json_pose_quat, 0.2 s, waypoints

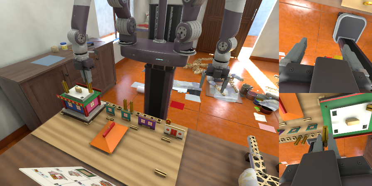R 404 -251 1000, 0 1 -100, 0 -100 -1, 15. L 165 375 983, 1 1 -100, 0 -100 -1, 94. Base. Camera 893 280 1384, -75 -33 -58, -41 91 1
{"right": {"position": [0.404, -0.251, 1.000], "rotation": [0.006, -1.000, 0.001, 0.001], "gripper": 0.015}, "left": {"position": [0.165, 0.375, 0.983], "rotation": [0.003, -1.000, 0.001, -0.004], "gripper": 0.094}, "base": [0.000, 0.000, 0.000]}

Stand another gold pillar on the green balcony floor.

{"right": {"position": [0.436, -0.285, 0.992], "rotation": [0.001, -1.000, 0.001, -0.001], "gripper": 0.000}, "left": {"rotation": [0.004, -1.000, 0.001, -0.004]}}
